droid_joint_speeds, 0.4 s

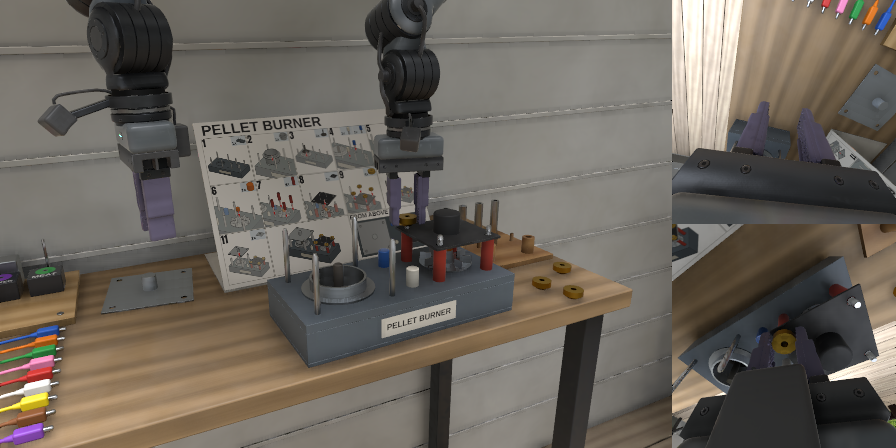R joints 83 14 -130 113 -53 -21 -157, 293 -86 134, 0 0 -100, -32 -95 0, 29. L joints 81 62 -122 132 -60 -29 70, 258 279 187, 0 0 -100, 99 12 0, 36. Torso joints 664. Base. Camera -367 312 373, 88 -37 -31, -40 -92 -3

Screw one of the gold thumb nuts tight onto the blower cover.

[-0.27, 0.20, 0.34, -0.05, -0.31, -0.13, 2.05, 0.79, 0.00, 0.00, 0.00, 0.00, 0.00, 0.00, 0.00, 0.62, 0.000, 0.000, 0.000, 0.000]
